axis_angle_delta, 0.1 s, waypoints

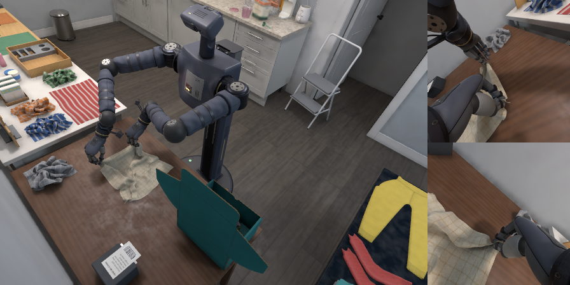R 613 -107 60, 0 5 -100, 99 14 0, 0, tips 14 44 124, 21 53 126, 6 51 125, -12 47 122, -28 49 110. L 415 -119 60, 0 -5 -100, -100 3 0, 0, tips 16 -41 124, 22 -53 126, 8 -51 125, -13 -47 122, -27 -49 109. Base. Camera 868 768 1057, -55 -44 -71, -70 71 11

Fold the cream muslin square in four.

right position: 0.1 -1.9 -1.7; rotation: 0.08 0.86 0.51 0.6; thumb: 0.7 3.9 -2.5; index: -0.2 -2.5 -1.3; middle: -0.1 -1.2 -0.7; ring: 0.0 0.0 0.0; little: 0.0 0.1 0.0
left position: 0.1 -1.9 -1.7; rotation: -0.72 -0.43 0.55 0.7; thumb: 0.5 -4.0 -2.4; index: -0.4 2.5 -1.3; middle: -0.3 1.2 -0.6; ring: 0.0 0.0 0.0; little: 0.0 -0.1 0.0
